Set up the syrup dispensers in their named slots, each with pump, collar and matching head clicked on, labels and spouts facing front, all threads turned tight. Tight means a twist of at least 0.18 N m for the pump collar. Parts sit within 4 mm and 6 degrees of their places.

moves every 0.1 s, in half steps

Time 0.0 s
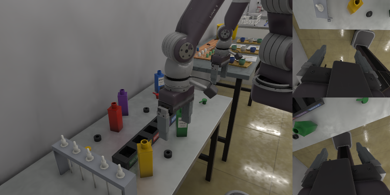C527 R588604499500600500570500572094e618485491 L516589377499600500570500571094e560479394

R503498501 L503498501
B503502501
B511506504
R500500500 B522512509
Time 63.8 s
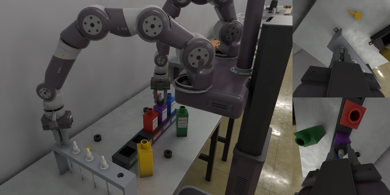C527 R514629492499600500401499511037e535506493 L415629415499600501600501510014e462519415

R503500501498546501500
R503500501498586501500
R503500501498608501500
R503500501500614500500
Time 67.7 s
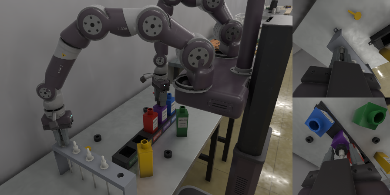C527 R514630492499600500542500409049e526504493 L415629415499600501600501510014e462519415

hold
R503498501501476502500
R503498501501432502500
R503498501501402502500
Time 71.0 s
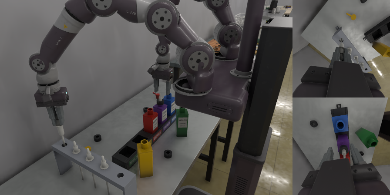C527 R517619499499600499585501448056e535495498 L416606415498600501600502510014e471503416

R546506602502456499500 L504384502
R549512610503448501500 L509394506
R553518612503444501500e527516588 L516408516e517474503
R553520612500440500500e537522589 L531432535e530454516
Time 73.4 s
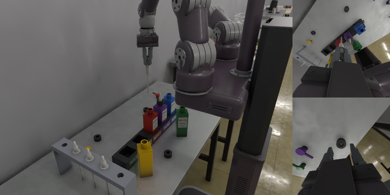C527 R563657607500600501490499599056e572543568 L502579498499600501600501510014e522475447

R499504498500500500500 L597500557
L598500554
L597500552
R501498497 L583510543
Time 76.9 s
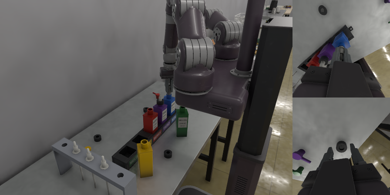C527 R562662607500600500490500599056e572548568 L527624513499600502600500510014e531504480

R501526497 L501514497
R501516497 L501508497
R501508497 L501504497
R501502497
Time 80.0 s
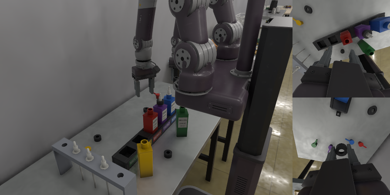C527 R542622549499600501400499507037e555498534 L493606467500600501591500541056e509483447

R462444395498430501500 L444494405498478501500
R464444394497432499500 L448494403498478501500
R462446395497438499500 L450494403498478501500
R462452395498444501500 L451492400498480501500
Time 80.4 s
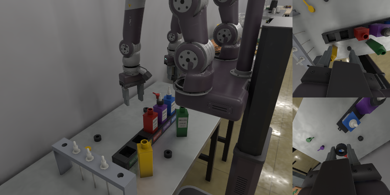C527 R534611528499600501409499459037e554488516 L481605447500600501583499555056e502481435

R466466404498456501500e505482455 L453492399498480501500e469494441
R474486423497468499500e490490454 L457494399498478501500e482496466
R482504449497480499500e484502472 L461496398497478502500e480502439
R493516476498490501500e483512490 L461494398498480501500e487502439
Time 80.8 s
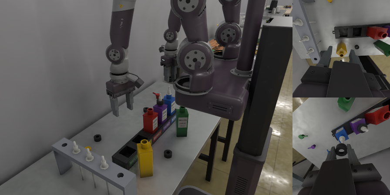C527 R528608512499600500421499438037e552485505 L472604426499600501574500567056e497481422

R497516492498496501500e487512499 L463492397498482501500e487502439
R502512499e491508501 L465494396497482502500e486506441
Re493504500 L468500393496484501500e484510441
R503502501 L469506395497484499500e482516442
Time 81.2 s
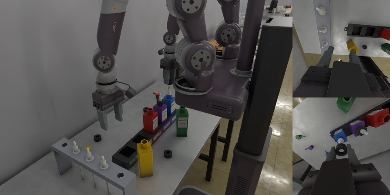C527 R528610511499600499422499437037e550487505 L465603407499600501566500575056e494482408

L472516406497486499500e477524445
L476528419498488501500e472532452
L484538441498492501500e470534460
L491546465497494502500e468536471
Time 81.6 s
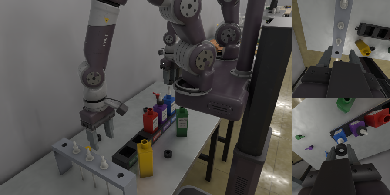C527 R528611511499600500422499437037e550488505 L460607388499600501558499581056e489488398

L496542483497496502500e470532482
R501500502 L499530496498498501500
L500516500
hold
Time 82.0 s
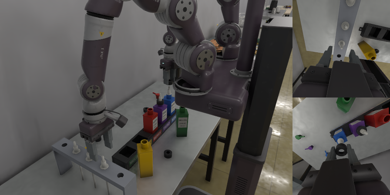C527 R527611511499600500422499437037e550488505 L458615385499600500557500582056e484493395

L503500501
hold
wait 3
R505500504 L505498504
hold
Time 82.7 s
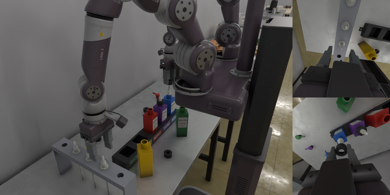C527 R528611511499600500423499437037e550488505 L459616385499600500557500582056e484493395

hold
hold
R504506502
R505516504
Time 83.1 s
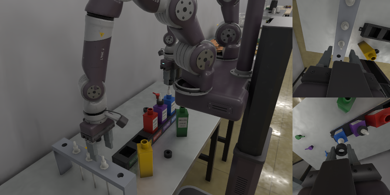C527 R528611511499600500423499437037e549488506 L459616385499600500557500582056e484493395

R502524503
R502530503
R501534502
R503532501
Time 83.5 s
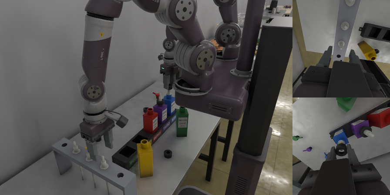C527 R528618512499600500423499437037e545493507 L459616385499600500557500582056e484493395

R504526499
R503520501
R503514501
R501510502
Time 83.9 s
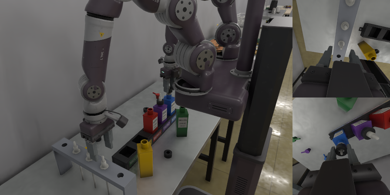C527 R528623512499600500422499437037e542497508 L459616385499600500557500582056e484493395

R503510501e502510499
R504510502e508512497 Le503502501
R503508501e508510497 Le499500498
R503508501e502510499 Le496498498
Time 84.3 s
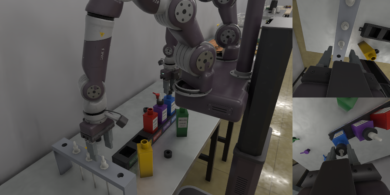C527 R528625512499600500423499437037e543500508 L459616385499600500557500582056e485493395

R503508501 L504498502
R503504501
hold
hold
R503508501
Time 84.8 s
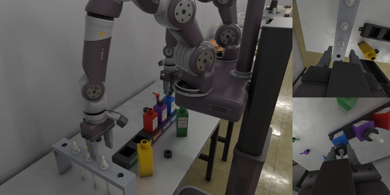C527 R528626512499600500422499437037e543501508 L459616385499600500557500582056e484493395

R503514501
R504516502e500518500 Le499500498
R504518502500508500500e497516499
R504518502500544500500e487514502
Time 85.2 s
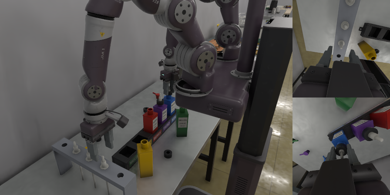C527 R527626511498600499419497441037e544502508 L459616385499600500557500582056e484493395

R504518502501584497500e470510506 Le500498500
R504516502501606497500e462508509 Le501500502
R501504502499608498500e483500507
R501504502497610499500
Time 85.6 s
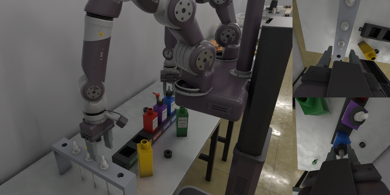C527 R527628512499600500401499512037e539502509 L459616385499600500557500582056e484493395

R501504502498610501500
R501504502498610501500
R501504502498610501500 L501498502
R499504503498610501500
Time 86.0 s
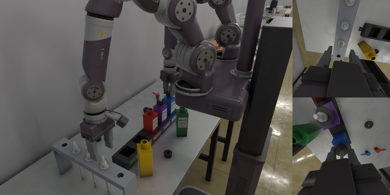C527 R528628512499600500432499573037e538502509 L459616385499600500557500582056e484493395

R499504503498610501500
R499504503498610501500
R501504502498610501500
R501504502498610501500
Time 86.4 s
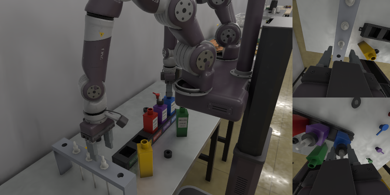C527 R527628512499600500515501599037e538502510 L459616385499600500557500582056e484493395

R502504503500610500500
R502504503500610500500
R502504503498610501500
R502504503498610501500
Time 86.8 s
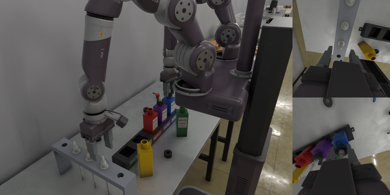C527 R527628512499600500581501558037e537503510 L459616385499600500557500582056e484493395

R504504502500612500500
R503504501500610500500
R501504502498610501500
R502504503498610501500
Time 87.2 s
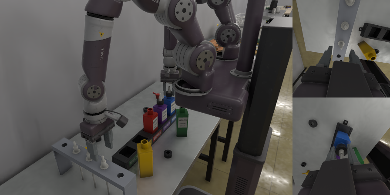C527 R528629512499600500598501482037e537503510 L459616385499600500557500582056e484493395

R502504503498610501500
R503504501498610501500
R503504501500610500500
R501504502500610500500
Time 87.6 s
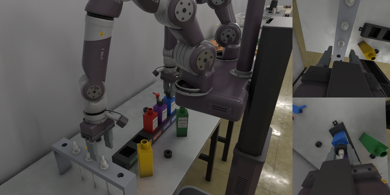C527 R528629512499600500563500423037e537503510 L459616385499600500557500582056e484493395

R501504502498602501500
R501504502500566500500
hold
R501504502501504502500
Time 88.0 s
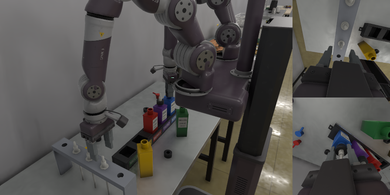C527 R528629512499600500520500402037e537503510 L459616385499600500557500582056e484493395

hold
hold
R502502503500500500513
hold
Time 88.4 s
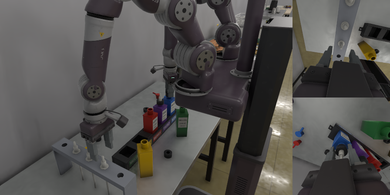C527 R528629512500600500519500402050e537503510 L459616385499600500557500582056e484493395

R499502503
hold
R500498500501492502500
R502498499501454502500
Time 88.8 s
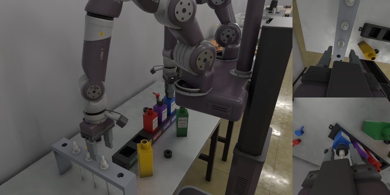C527 R528629512499600500525500403050e537503510 L459616385499600500557500582056e484493395

R503498501501414502500
R501498502501394502500
R501498502500388500500
R501500502500388500500
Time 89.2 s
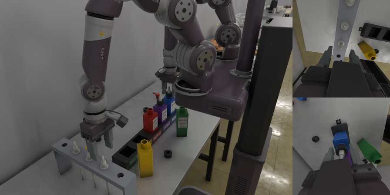C527 R528629512499600500586501449050e538503510 L459616385499600500557500582056e484493395

R501500502501390502500
R503500501501390502500
R503498501503390501500
R503498501502390499500
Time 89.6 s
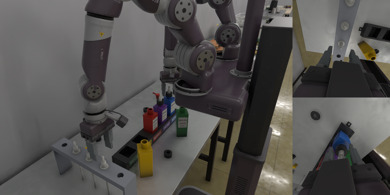C527 R527629512498600500596502528050e538503510 L459616385499600500557500582056e484493395

R503498501500390500500
R502500499500390500500
R503500501501390502500
R503498501501390502500
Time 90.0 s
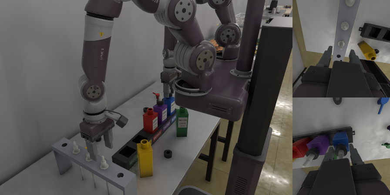C527 R527629512498600499546501589050e538503510 L459616385499600500557500582056e484493395

R503498501503390501500
R504500499503390501500
R502500499501388502500
R503498501500390500500
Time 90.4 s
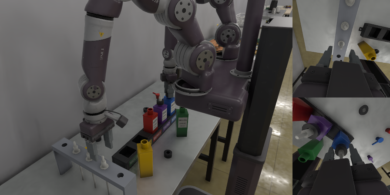C527 R527629512498600499466500594050e539503509 L459616385499600500557500582056e484493395

R504498499502390499500
R504498499503390501500
R503500501501390502500
R503500501501390502500e517504496 Le499500498
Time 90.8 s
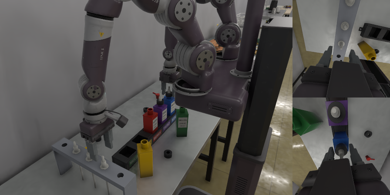C527 R527629512499600500408499540050e540503509 L459616385499600500557500582056e484493395

R504498499501398502500
R506498501500436500500
R504498502500476500500
hold
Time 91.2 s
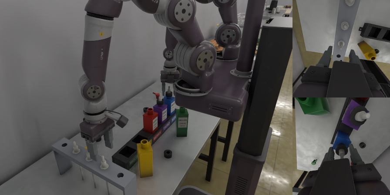C527 R528629512499600500400499501050e542504508 L459616385499600500557500582056e484493395

R503500501500500500460
R503500501500500500460
R503500501500502500463
hold
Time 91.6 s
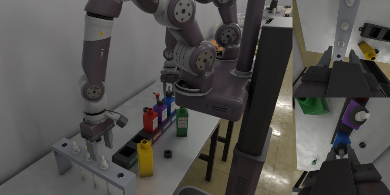C527 R528629512499600500400499502037e542504508 L459616385499600500557500582056e484493395

R503498501498508501500
R503500501498544501500
R500500500498586501500
R500500500500608500500
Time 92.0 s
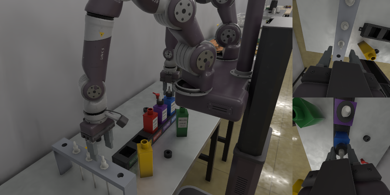C527 R528629512498600500409498542037e541503509 L459616385499600500557500582056e484493395

R498500501497612499500
R499500503497612499500
R501500502498612501500
R501500502498612501500
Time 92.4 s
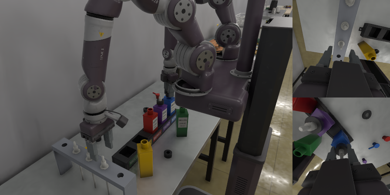C527 R528629512499600500469500595037e538503509 L459616385499600500557500582056e484493395

R499500503498612501500
R499500503498610501500
R499500503498610501500
R499500503498612501500
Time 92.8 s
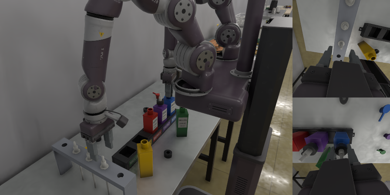C527 R528629512499600500548501588037e538503510 L459616385499600500557500582056e484493395

R499500503498610501500
R499500503498610501500
R501500504498612501500
R501500504498612501500
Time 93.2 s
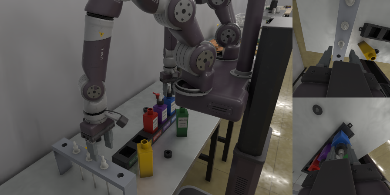C527 R528629512499600499597501524037e537503510 L459616385499600500557500582056e484493395

R502500503498612501500
R501500502500612500500
R501500502500610500500
R501500502500610500500
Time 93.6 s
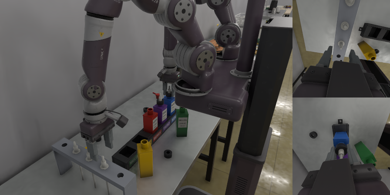C527 R528629512499600499589500455037e537503510 L459616385499600500557500582056e484493395

R501500502500610500500
R501500502501612502500
R501500502501604502500
R501500502501564502500
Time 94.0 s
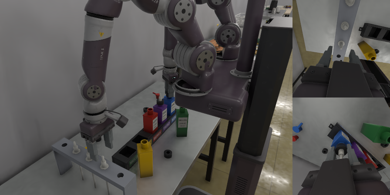C527 R528629512499600499523500403037e537503510 L459616385499600500557500582056e484493395

R502500503501524502500
hold
hold
R499500503503498501513
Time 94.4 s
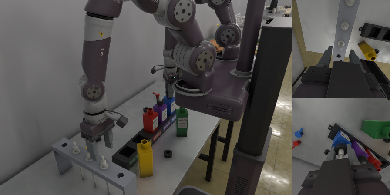C527 R528629512499600499518499402042e538503510 L459616385499600500557500582056e484493395

hold
R501500502
R503498501500498500500
R503498501500490500500
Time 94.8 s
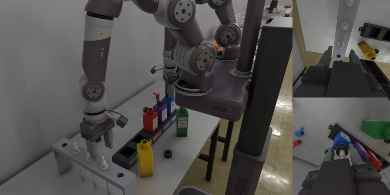C527 R528629512499600500520500402050e538503510 L459616385499600500557500582056e484493395

R501498502500454500500
R501500502501414502500
R503500501501392502500
R503498501501388502500
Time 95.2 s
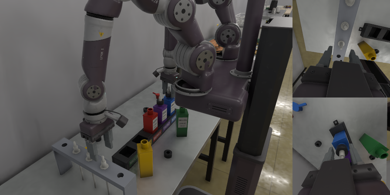C527 R528630512498600500566501425050e538504510 L459616385499600500557500582056e484493395

R503498501500388500500
R501500502502390499500
R501500502503390501500
R503498501501390502500
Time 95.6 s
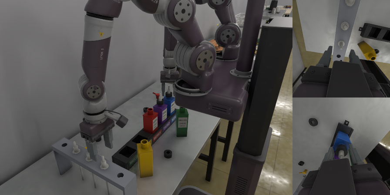C527 R527630512499600500600501497050e538504510 L459616385499600500557500582056e484493395

R503498501500390500500
R503500501500390500500
R500500500501388502500
R502498499503388501500 L503502501
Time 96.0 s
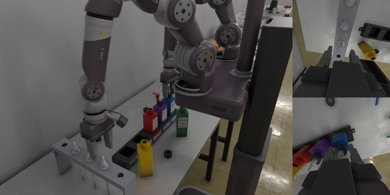C527 R527629512498600500562501578050e538504510 L459616385499600500557500582056e484493395

R504498499503390501500 L503516501
R504500499500390500500 L503534501
R503500501500390500500 L501546502
R503500501503390501500 L501548502
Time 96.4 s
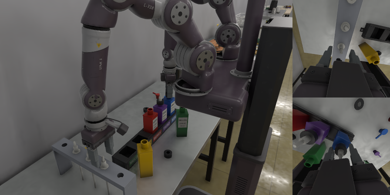C527 R527629512499600500486500599050e539504510 L458624385499600500557500582056e480498394

R502498499501388502500 L503540501
R504498499501388502500e503500498 L503526501e491516497
R506498501503390501500 L504512502
R504500502503398501500e505502497 L503506501e497504499
